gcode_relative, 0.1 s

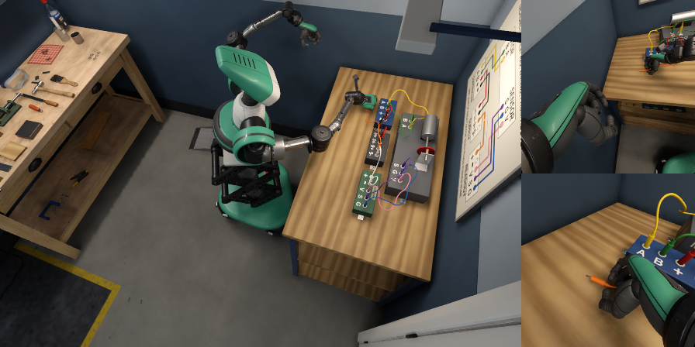R 682 159 -4, 4 48 -88, 99 -14 -4, 9, tips 18 30 106, 18 63 107, 6 44 74, -10 40 66, -21 39 59. L 419 396 228, 0 -34 -94, -100 -9 3, 9, tips 18 -30 106, 18 -64 107, 7 -43 74, -10 -40 66, -21 -39 59. Base. Camera 139 -984 1347, -5 50 -86, 99 -10 -11

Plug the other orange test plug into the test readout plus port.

T1 G91 G1 X0.0 Y0.0 Z0.0 A0.0 B0.0 C0.0 S9.5
T2 G91 G1 X0.0 Y0.0 Z0.0 A0.0 B0.0 C0.0 S8.9
